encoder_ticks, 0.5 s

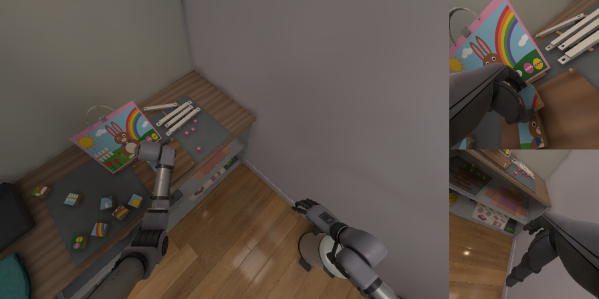R joints -50 51 133 29 -36 4, 260 -330 96, 0 0 -100, 86 52 0, 96, tips 15 -12 123, 26 105 124, 5 106 125, -16 106 122, -40 102 103. L joints 17 1 79 -28 -72 53, 554 359 78, 0 0 -100, -64 -77 0, 46, tips 15 -16 124, 23 -76 126, 5 -76 125, -12 -43 56, -28 -39 51. Torso joints 600. Base. Head 1 64. Camera 221 1 832, 43 1 -90, 2 -100 0
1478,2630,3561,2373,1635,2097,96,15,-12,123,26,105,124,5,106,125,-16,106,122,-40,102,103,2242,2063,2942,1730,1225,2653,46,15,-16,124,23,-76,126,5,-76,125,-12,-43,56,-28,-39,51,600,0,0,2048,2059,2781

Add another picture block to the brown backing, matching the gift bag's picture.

1477,2632,3560,2374,1637,2098,96,15,-12,123,26,105,124,5,106,125,-16,106,122,-40,102,103,2256,2042,2908,1741,1280,2589,31,16,-33,121,22,-68,124,5,-67,123,-12,-43,56,-27,-39,52,600,0,0,2048,2059,2781
